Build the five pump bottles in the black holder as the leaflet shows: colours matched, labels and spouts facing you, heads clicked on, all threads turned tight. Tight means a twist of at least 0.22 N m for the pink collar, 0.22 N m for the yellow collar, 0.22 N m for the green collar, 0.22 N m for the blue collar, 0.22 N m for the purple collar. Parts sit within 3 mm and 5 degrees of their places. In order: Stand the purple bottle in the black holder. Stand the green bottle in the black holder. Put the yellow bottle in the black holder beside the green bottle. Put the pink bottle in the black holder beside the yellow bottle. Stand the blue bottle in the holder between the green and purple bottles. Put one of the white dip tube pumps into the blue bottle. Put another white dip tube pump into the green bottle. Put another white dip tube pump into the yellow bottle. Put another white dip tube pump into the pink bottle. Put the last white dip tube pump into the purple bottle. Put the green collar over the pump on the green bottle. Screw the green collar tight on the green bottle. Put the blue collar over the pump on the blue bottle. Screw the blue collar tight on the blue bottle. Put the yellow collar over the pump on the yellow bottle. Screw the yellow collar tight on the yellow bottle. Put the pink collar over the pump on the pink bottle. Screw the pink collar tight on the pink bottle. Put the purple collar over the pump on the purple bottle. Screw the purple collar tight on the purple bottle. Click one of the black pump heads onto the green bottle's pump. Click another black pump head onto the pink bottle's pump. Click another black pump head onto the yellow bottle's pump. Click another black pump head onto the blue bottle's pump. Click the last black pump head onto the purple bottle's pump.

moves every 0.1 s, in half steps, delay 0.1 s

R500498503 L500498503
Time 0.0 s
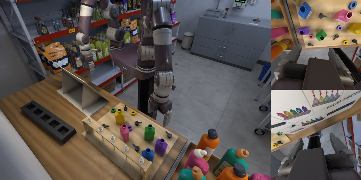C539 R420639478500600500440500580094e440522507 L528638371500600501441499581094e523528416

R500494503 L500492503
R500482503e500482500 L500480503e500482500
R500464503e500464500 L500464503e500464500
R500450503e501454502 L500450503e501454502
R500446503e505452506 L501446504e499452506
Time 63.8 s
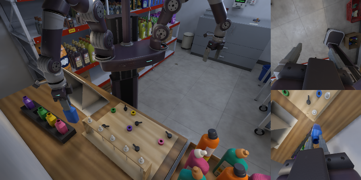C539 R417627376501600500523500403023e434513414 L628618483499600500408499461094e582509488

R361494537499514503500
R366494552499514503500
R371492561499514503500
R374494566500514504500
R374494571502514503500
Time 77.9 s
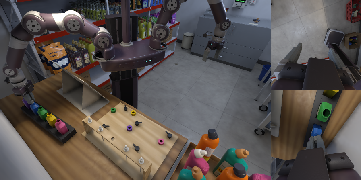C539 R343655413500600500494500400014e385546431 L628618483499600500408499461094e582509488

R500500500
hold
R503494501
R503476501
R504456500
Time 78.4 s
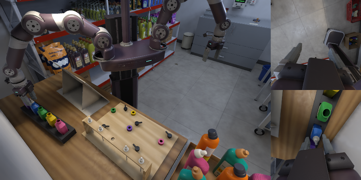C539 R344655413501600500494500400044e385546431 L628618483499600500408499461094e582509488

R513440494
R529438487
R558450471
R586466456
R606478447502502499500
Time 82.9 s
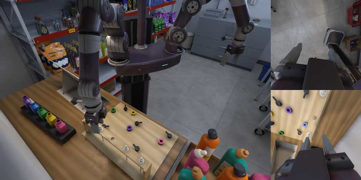C539 R463639355499600500488500401044e465522392 L652618468499600500407499463094e606509475

R610514445
R603520450
R588526455
R557544470
R531558485
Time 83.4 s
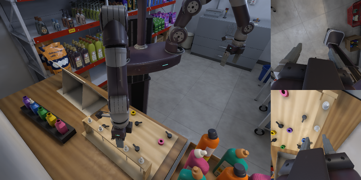C539 R489645342499600500487500401044e482530383 L652618468499600500407499463094e606509475

R511556495
R500542500
R497522502
hold
R498500501
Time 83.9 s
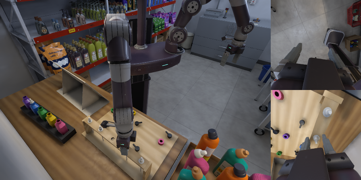C539 R492656340500600500487500401044e485540378 L652618468499600500407499463094e606509475

hold
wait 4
R497498502
hold
R498498504
hold
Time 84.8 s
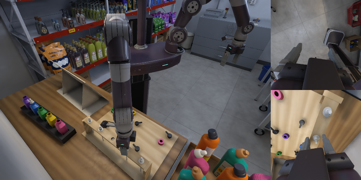C539 R491656340500600500487500401044e485540378 L652618469499600500407499463094e606509475

hold
R498498501500500500460
R498498501500500500460
R498498501500500500471
hold
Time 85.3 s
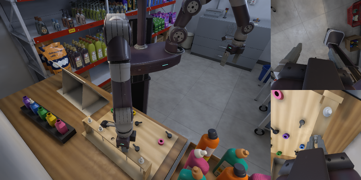C539 R491656341500600500487500401013e485540378 L652618468499600500407499463094e606509475

R498496501
R498480501
R499456503
R499424503
R497400502
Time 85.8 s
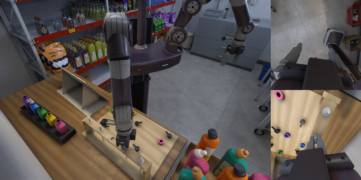C539 R491651341500600500487500401013e484537380 L652618468499600500407499463094e606509475

R498392501
R494398502
R477420505
R452444510
R414472515
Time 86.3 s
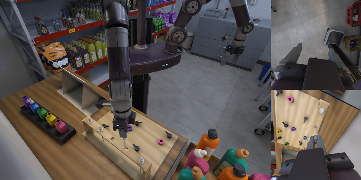C539 R490627341500600499487499401013e482520390 L652618469499600500407499463094e606509475

R384492523500498500500
R366504529
R363506532
R364506536
R367504541501498502500
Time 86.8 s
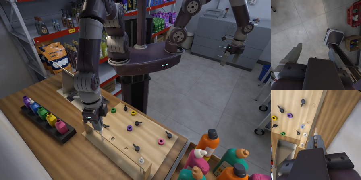C539 R461624346501600499488500401013e467517395 L652618469499600500407499463094e606509475

R370500546
R372498552499498503500
R373496558499498503500
R375492564
R377488568501498502500
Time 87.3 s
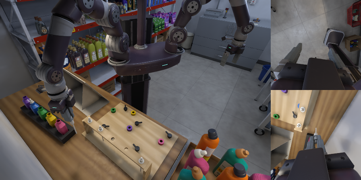C539 R427624358501600499490499400013e449517401 L652618468499600500407499463094e606509475

R379486571
R383488576
R385488577501498502500
R386490578
R386490581
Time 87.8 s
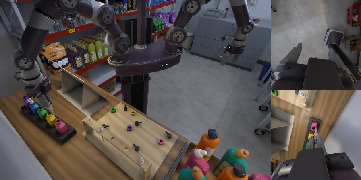C539 R396621376502600499492499400013e434518411 L651618469499600500407499463094e606509475

R386492581500498504500
R389496579
R401506571501498502500
R418516561
R447528539
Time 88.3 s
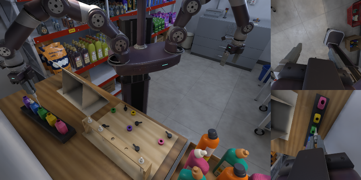C539 R367620396501600499493499400013e419526421 L651618469499600500407499463094e606509475

R476532518
R494522506
hold
hold
hold
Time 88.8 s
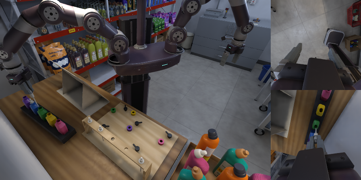C539 R359626401501600500493500400013e413532423 L651618469499600500407499463094e606509475

hold
hold
hold
R503500498
hold
R503498501
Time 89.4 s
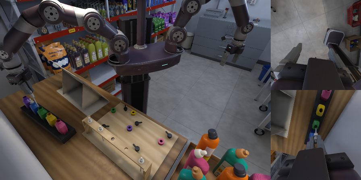C539 R360626401501600500493500400013e414532423 L651618469499600500407499463094e606509475

hold
hold
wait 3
R503522501
R503550501
R502580499
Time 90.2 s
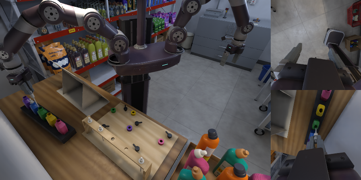C539 R360628401501600500493500400013e413533423 L651618469499600500407499463094e606509475

R500598500
R500592500
R501572502
R503552501
R503538501
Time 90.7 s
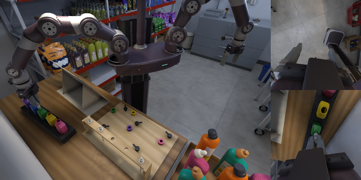C539 R360650401501600500493500400013e407546421 L651617469499600500407499463094e606509475

R503520501
R501506502
hold
R500502500
R500500500
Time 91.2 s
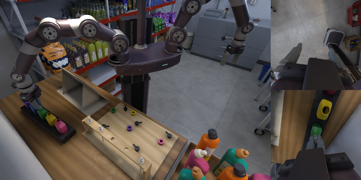C539 R360655401500600500493500400013e406550421 L652618469499600500407499463094e606509475

hold
hold
hold
R500500500500500500531
hold
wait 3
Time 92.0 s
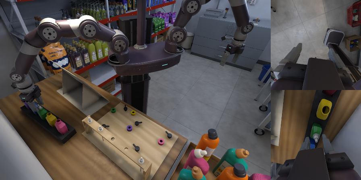C539 R360655401501600500493500400044e406550421 L651618469499600500407499463094e606509475

R503478501
R504456500
R517442494
R533440485
R565450468
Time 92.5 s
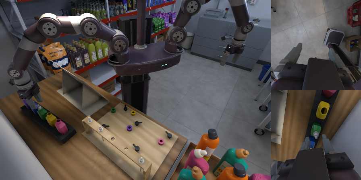C539 R361648400500600500493500400044e409544421 L651617469499600500407499463094e606509475

R599466450500502500500
R618478440
R623484437
R624488438
R624490438501502497500
